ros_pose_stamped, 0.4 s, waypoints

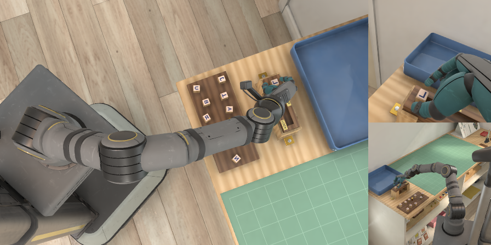R 530 -318 110, 26 43 -87, 87 -49 2, 20, tips 13 16 104, 13 60 106, 5 37 56. Base. Camera 162 -346 1319, 11 11 -99, 66 -75 -1
pose: {position: {x: 0.5303, y: -0.3182, z: 0.1102}, orientation: {x: -0.834, y: -0.488, z: -0.226, w: 0.122}}
gripper: {position: 0.0202}
thumb: {thumb_x: 0.0131, thumb_y: 0.0157, thumb_z: 0.1043}
index: {index_x: 0.0130, index_y: 0.0603, index_z: 0.1056}
middle: {middle_x: 0.0052, middle_y: 0.0368, middle_z: 0.0564}
base: {forward: 0.0000, left: 0.0000, turn_left: 0.000}

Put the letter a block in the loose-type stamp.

pose: {position: {x: 0.4514, y: -0.2883, z: 0.1053}, orientation: {x: -0.878, y: -0.401, z: -0.241, w: 0.108}}
gripper: {position: 0.0184}
thumb: {thumb_x: 0.0131, thumb_y: 0.0177, thumb_z: 0.1043}
middle: {middle_x: 0.0052, middle_y: 0.0368, middle_z: 0.0614}
base: {forward: 0.0001, left: 0.0000, turn_left: 0.000}
